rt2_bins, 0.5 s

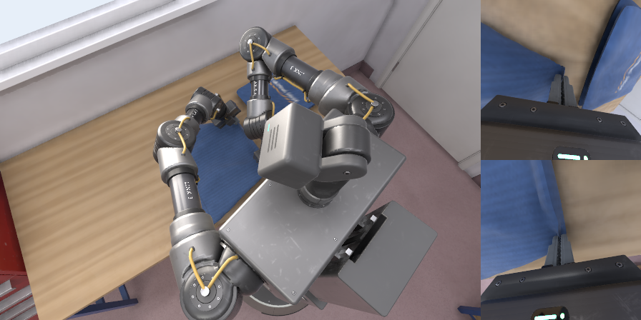R 265 -169 36, 0 1 -100, -27 -96 -1, 4. L 492 -228 34, -12 -45 -88, -24 -85 47, 3. Base. Camera 39 202 1021, 29 -29 -91, -73 -68 -2

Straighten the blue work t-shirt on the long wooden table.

0 128 127 128 127 129 128 212 128 127 127 128 128 126 237 128 128 128
